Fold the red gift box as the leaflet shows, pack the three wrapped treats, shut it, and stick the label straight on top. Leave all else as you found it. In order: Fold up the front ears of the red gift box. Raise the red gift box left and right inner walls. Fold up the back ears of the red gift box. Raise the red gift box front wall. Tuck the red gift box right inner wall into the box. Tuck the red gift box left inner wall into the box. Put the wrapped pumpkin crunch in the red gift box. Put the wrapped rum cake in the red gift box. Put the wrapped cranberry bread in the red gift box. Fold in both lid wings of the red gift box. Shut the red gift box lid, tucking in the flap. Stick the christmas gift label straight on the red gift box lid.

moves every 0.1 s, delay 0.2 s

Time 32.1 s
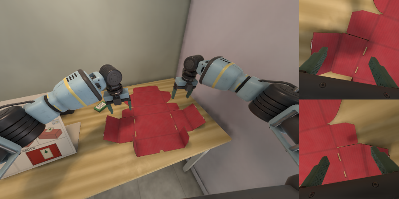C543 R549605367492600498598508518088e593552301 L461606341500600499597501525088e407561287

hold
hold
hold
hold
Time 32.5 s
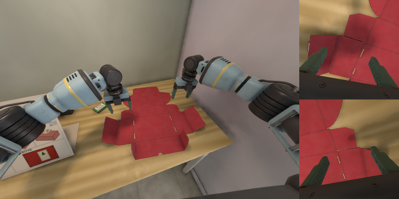C543 R549605367492600498598508518088e594552302 L461606342500600500597500525088e408561288

hold
hold
R499512500500500500462 L496510510501502498463
R499524500 L493521521501504496500
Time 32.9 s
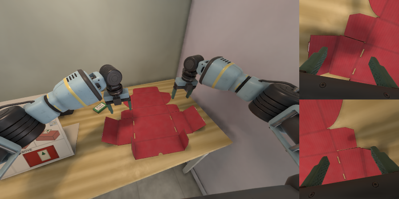C543 R549605367492600498598508518088e594552302 L461606342500600500597500525088e407561287

R499531500 L491527525501505495500
R498527500 L492524524502505495500
R499517500 L494514515502503496500
R499505500
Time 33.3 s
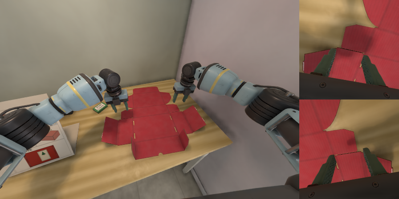C543 R549616367492600498598508518050e593558301 L457616351506600501598494519051e410565287

R500500500501501500500 L499500500500500500500
hold
L501500500
R499501500 L501501500
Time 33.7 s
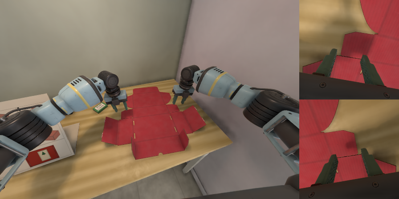C543 R549617367492600499598508517050e593559301 L457617352508600501598492518051e410565287

R498510501 L501510500
R498519501 L502520500
R498525501499499500500 L503524500
R498524501 L502524500
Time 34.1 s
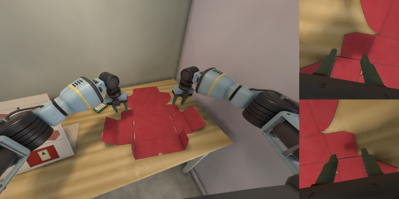C543 R548621367492600499598508517050e592561301 L457621352508600501598492518051e411567287

R498520500 L501520500
R499514499 L501515500
R500507500 L501507500
hold
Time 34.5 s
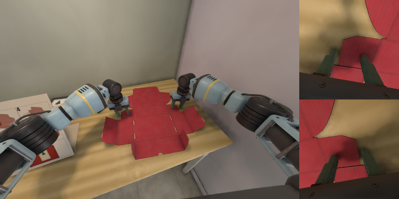C543 R547629367493600498598508518049e589565301 L458629352508600501598492518051e413571286

hold
R497503499 L504503501
R494502499e499497501 L507502501
R492502498500500501500 L509502502
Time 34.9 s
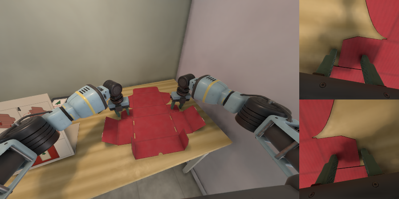C543 R547630367493600499598507518050e589565302 L458629352507600501598493518051e413571287

R491501498 L509502502
R494501499500500499500 L507501501500500501500
R496499500501500495500 L506499501499500504500
R495497499502500492500 L506497501499500507500
